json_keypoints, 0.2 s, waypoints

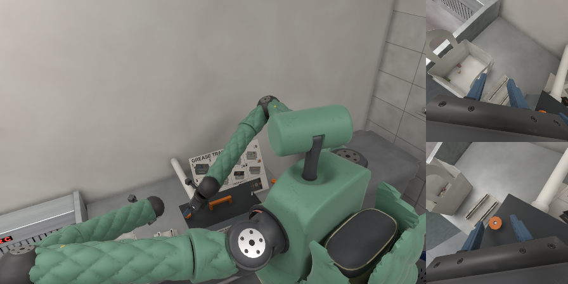R 596 112 218, 49 26 -83, 48 -88 0, 58. L 633 325 284, 64 4 -77, 14 -99 7, 46. Base. Camera -332 631 1304, 66 -49 -56, -63 -78 -6
{"right": {"points": [537.6, 79.9, 317.7, 577.7, 145.7, 217.8, 614.9, 77.6, 218.0]}, "left": {"points": [555.8, 320.5, 376.3, 637.2, 292.4, 286.5, 628.1, 357.4, 282.1]}, "base": [0.0, 0.0, 0.000]}

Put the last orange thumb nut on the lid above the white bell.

{"right": {"points": [538.5, 32.2, 342.9, 574.5, 95.9, 240.3, 609.9, 26.8, 239.1]}, "left": {"points": [557.2, 292.3, 373.0, 643.2, 276.9, 284.5, 618.8, 337.2, 274.6]}, "base": [-0.1, 0.0, 0.001]}
